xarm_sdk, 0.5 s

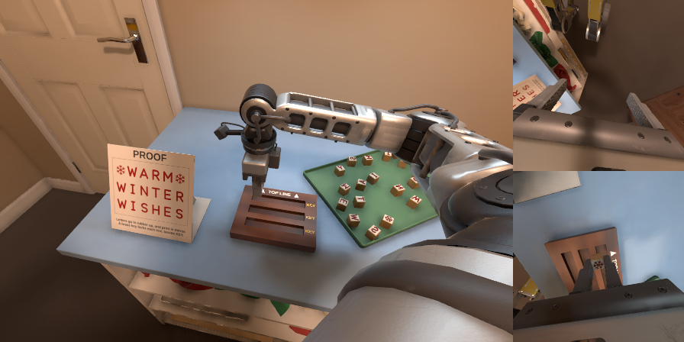R 401 -282 73, 0 0 -100, 67 -74 0, 21. L 283 189 277, 0 0 -100, 0 100 0, 110. Base. Head -37 43. Camera 106 -50 474, 58 -44 -68, -61 -79 0
right.set_servo_cartesian([400.6, -281.9, 73.3, 179.9, 0.1, 42.2])
right.set_gripper_position(162)
left.set_servo_cartesian([283.3, 189.2, 277.0, -180.0, 0.0, 180.0])
left.set_gripper_position(850)
base.move(0.0, 0.0, 0.0)
head.move(-37.4, 43.0)

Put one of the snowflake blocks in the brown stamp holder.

right.set_servo_cartesian([404.0, -283.6, 70.2, 179.9, -0.1, 42.2])
right.set_gripper_position(90)
